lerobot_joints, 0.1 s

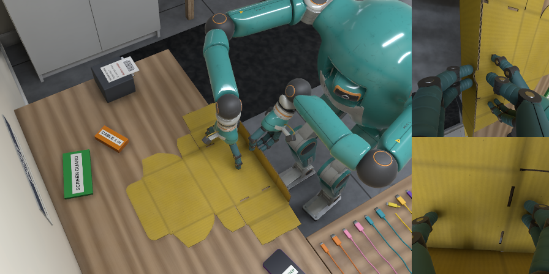R joints 105 46 -72 87 -93 89 -26, 552 -85 16, -1 0 -100, -1 -100 0, 126, tips 0 -74 143, 12 71 145, -12 71 145. L joints 115 42 -78 118 -116 87 95, 484 -12 70, 46 -6 -89, 88 -11 46, 19, tips 0 17 145, 12 -19 146, -12 -19 147. Torso joints 380. Base. Camera 1042 441 1199, -33 -43 -84, -81 59 2
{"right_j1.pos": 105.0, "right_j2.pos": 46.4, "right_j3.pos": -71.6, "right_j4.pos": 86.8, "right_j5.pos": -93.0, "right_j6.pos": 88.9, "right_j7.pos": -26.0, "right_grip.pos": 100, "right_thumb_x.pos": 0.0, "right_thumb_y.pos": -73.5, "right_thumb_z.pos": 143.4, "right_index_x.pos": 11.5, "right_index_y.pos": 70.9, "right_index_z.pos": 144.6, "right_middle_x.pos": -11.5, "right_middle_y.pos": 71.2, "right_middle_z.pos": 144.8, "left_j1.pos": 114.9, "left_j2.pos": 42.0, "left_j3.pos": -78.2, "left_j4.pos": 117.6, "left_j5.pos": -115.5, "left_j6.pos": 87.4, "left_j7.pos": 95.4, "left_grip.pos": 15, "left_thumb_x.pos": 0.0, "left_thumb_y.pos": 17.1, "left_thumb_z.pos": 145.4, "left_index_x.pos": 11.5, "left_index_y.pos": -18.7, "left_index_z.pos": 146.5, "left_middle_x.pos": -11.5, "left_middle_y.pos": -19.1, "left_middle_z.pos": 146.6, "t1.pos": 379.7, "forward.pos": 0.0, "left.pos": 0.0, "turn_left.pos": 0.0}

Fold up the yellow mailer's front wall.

{"right_j1.pos": 104.2, "right_j2.pos": 46.2, "right_j3.pos": -72.0, "right_j4.pos": 86.5, "right_j5.pos": -93.2, "right_j6.pos": 88.2, "right_j7.pos": -26.4, "right_grip.pos": 78, "right_thumb_x.pos": 0.0, "right_thumb_y.pos": -58.6, "right_thumb_z.pos": 145.5, "right_index_x.pos": 11.5, "right_index_y.pos": 54.1, "right_index_z.pos": 146.6, "right_middle_x.pos": -11.5, "right_middle_y.pos": 54.8, "right_middle_z.pos": 146.8, "left_j1.pos": 114.1, "left_j2.pos": 41.7, "left_j3.pos": -78.6, "left_j4.pos": 120.6, "left_j5.pos": -116.7, "left_j6.pos": 88.5, "left_j7.pos": 98.4, "left_grip.pos": 12, "left_thumb_x.pos": 0.0, "left_thumb_y.pos": 12.1, "left_thumb_z.pos": 145.4, "left_index_x.pos": 11.5, "left_index_y.pos": -19.1, "left_index_z.pos": 146.4, "left_middle_x.pos": -11.5, "left_middle_y.pos": -19.5, "left_middle_z.pos": 146.6, "t1.pos": 379.2, "forward.pos": 0.0, "left.pos": 0.0, "turn_left.pos": 0.0}
